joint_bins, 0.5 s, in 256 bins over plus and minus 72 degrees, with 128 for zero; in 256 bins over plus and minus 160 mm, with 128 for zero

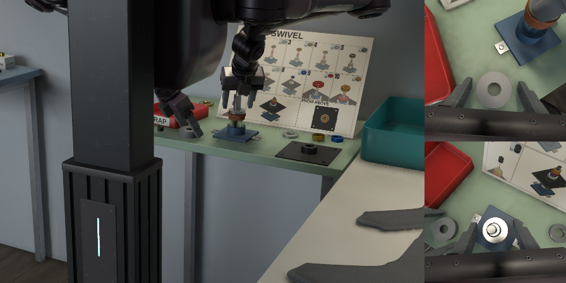R joints 89 34 -108 112 -48 -28 -53, 496 -22 94, 44 28 -86, 54 -84 0, 60. L joints 79 50 -116 119 -29 -34 -77, 437 92 21, 42 -30 -85, -59 -81 0, 77. Torso joints 734. Base. Camera -1122 -642 560, 87 37 -32, 40 -92 3

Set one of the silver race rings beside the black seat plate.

126 128 127 127 130 126 126 83 128 128 128 128 128 128 128 178 128 128 128 128
